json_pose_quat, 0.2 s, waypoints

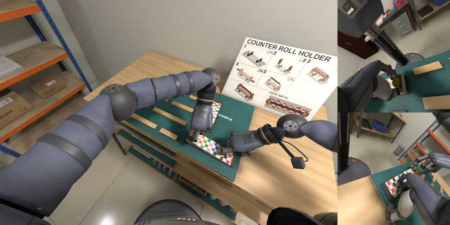R 323 -275 24, 0 2 -100, 8 100 2, 34, tips 15 13 110, 15 81 110, 7 43 74, -10 40 66, -21 39 60. L 410 -123 70, 0 0 -100, 96 -29 0, 28, tips 16 -26 124, 24 -68 126, 7 -69 125, -10 -42 56, -22 -42 51. Base. Head -3 51. Camera 124 -5 561, 63 -4 -78, -6 -100 0
{"right": {"position": [0.323, -0.275, 0.024], "rotation": [0.001, 0.042, 0.999, 0.010], "gripper": 0.034, "thumb": [0.015, 0.013, 0.110], "index": [0.015, 0.081, 0.110], "middle": [0.007, 0.043, 0.074], "ring": [-0.010, 0.040, 0.066], "little": [-0.021, 0.039, 0.060]}, "left": {"position": [0.410, -0.123, 0.070], "rotation": [0.002, 0.803, 0.595, 0.001], "gripper": 0.028, "thumb": [0.016, -0.026, 0.124], "index": [0.024, -0.068, 0.126], "middle": [0.007, -0.069, 0.125], "ring": [-0.010, -0.042, 0.056], "little": [-0.022, -0.042, 0.051]}, "base": [0.000, 0.000, 0.000], "head": [-0.059, 0.891]}

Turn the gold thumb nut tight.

{"right": {"position": [0.323, -0.276, 0.019], "rotation": [-0.001, 0.041, 0.999, 0.001], "gripper": 0.035, "index": [0.015, 0.083, 0.113]}, "left": {"position": [0.411, -0.122, 0.069], "rotation": [0.000, 0.649, 0.760, 0.000], "gripper": 0.037, "thumb": [0.016, -0.021, 0.124], "index": [0.024, -0.073, 0.126], "middle": [0.007, -0.073, 0.125], "ring": [-0.010, -0.041, 0.061], "little": [-0.021, -0.040, 0.055]}}
